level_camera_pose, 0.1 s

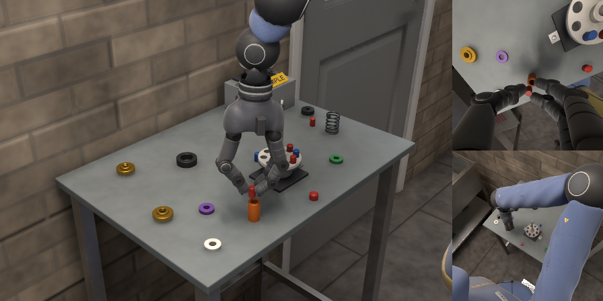R 40 601 920, -4 100 -8, 97 6 23, 10, tips 0 -13 175, 15 22 178, -15 15 175. Camera 686, 0 50 87, 100 1 0
R510650480496600492597506523010t500500500i500500500m500500500

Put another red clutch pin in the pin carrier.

R512649485499600492583506555000t500504499m500495498
